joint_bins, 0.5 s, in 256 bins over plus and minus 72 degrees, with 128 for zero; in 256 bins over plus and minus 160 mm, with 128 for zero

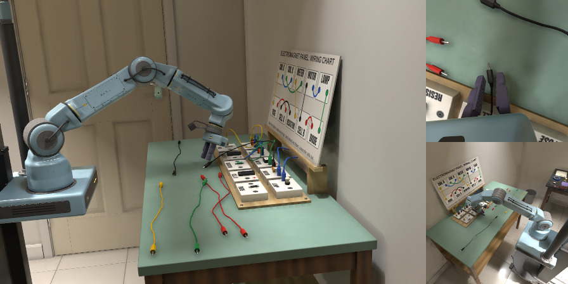R joints -24 58 -22 70 -22 97 -56, 606 96 843, -42 -25 -88, -52 86 1, 21. Torso joints 474. Base. Camera 468 -1476 1304, 11 96 -25, 99 -12 -6

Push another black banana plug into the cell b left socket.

130 131 129 125 127 130 125 59 128 128 128 128
